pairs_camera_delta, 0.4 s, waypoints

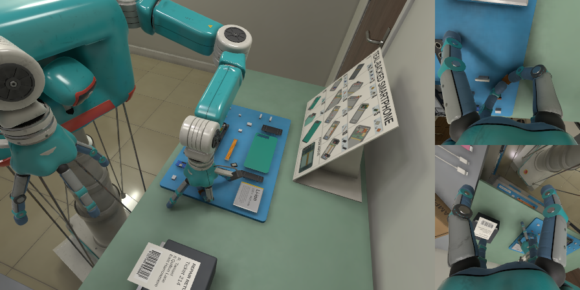R -252 70 431, -6 71 70, 59 -54 60, 126, tips 0 -73 123, 72 0 123, 0 72 123, -72 0 123. L -42 127 693, -3 70 71, 49 63 -60, 9, tips 0 11 111, 87 0 115, 0 -11 111, -91 0 113. Camera 592, 6 -71 -70

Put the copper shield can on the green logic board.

R: position x=+0 y=+0 z=+0 | L: position x=+7 y=-45 z=+9 rotation rx=-0.5 ry=+5.5 rz=+5.0 grip=-9 thumb thumb_x=+0 thumb_y=-3 thumb_z=-2 index index_x=-1 index_y=+0 index_z=+0 middle middle_x=+0 middle_y=+4 middle_z=-2 ring ring_x=+4 ring_y=+0 ring_z=+3
